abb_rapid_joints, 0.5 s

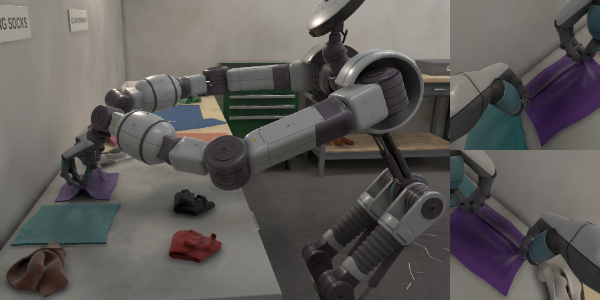R joints 112 38 -88 70 68 -51 28, 977 -235 862, 0 0 -100, 98 18 -1, 0, tips 23 52 151, 30 70 155, 6 67 153. L joints 97 11 -59 63 37 -70 35, 977 -40 862, 0 0 -100, -99 17 0, 0, tips 23 -51 151, 30 -69 154, 6 -70 153. Torso joints 391. Base. Camera 666 1332 1394, -12 -95 -30, -99 12 1
T_ROB_R: MoveAbsJ [111.7,37.9,-88.0,69.7,68.0,-50.8,28.3], vmax, fine, tool0;
T_ROB_R: g_MoveTo 0.0;
T_ROB_R: Set_thumb [23.4,52.4,151.3];
T_ROB_R: Set_index [30.1,70.4,154.7];
T_ROB_R: Set_middle [5.8,66.6,153.3];
T_ROB_L: MoveAbsJ [97.4,11.3,-59.5,63.2,37.3,-69.6,34.8], vmax, fine, tool0;
T_ROB_L: g_MoveTo 0.0;
T_ROB_L: Set_thumb [23.2,-51.1,151.0];
T_ROB_L: Set_index [29.7,-69.4,153.9];
T_ROB_L: Set_middle [5.6,-70.2,153.1];
Set_torso [391.2];
Set_base [0.0,0.0,0.0];

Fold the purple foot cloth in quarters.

T_ROB_R: MoveAbsJ [115.2,38.9,-87.6,71.6,70.0,-54.4,28.0], vmax, fine, tool0;
T_ROB_R: Set_thumb [24.4,71.4,143.3];
T_ROB_R: Set_index [29.1,53.4,147.7];
T_ROB_R: Set_middle [6.3,62.9,151.3];
T_ROB_L: MoveAbsJ [100.3,11.7,-58.2,65.2,39.0,-73.8,34.5], vmax, fine, tool0;
T_ROB_L: Set_thumb [24.2,-67.5,144.5];
T_ROB_L: Set_index [29.2,-56.3,148.8];
T_ROB_L: Set_middle [6.4,-64.7,150.5];
Set_base [0.2,0.0,0.0];
